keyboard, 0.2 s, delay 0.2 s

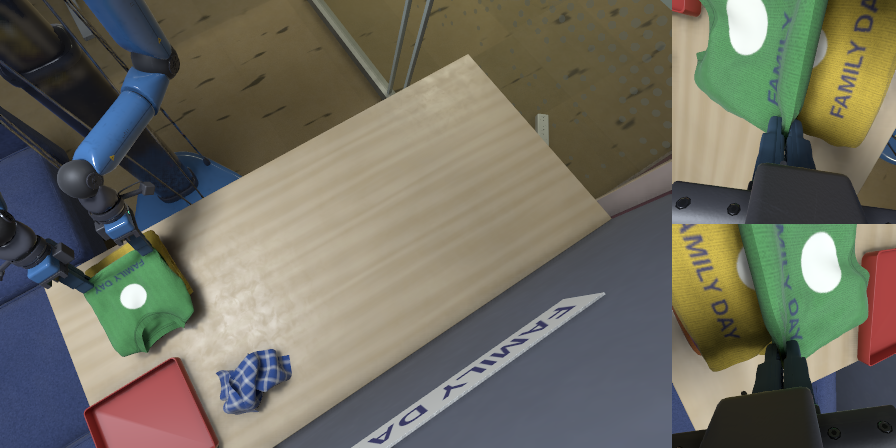R -588 867 116, 29 89 -36, 51 -46 -73, 6. L -462 867 204, 17 90 -40, -52 42 74, 6. Base. Camera 993, 0 96 29, 100 0 0

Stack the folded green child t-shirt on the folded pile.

R> a5 f7 w8 i1 x1 L> a5 f5 w8 x1
